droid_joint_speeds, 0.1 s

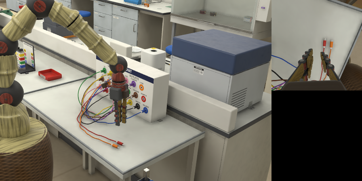R joints 32 1 33 102 -2 42 40, 448 -270 108, 3 -4 -100, -94 -34 -1, 26. Torso joints 131. Base. Camera -499 -1369 889, 63 67 -39, 74 -67 4

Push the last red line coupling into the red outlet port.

[0.21, 0.19, 0.16, 0.00, -0.01, -0.27, 0.16, 0.56, 0.000, 0.000, 0.000, 0.00]
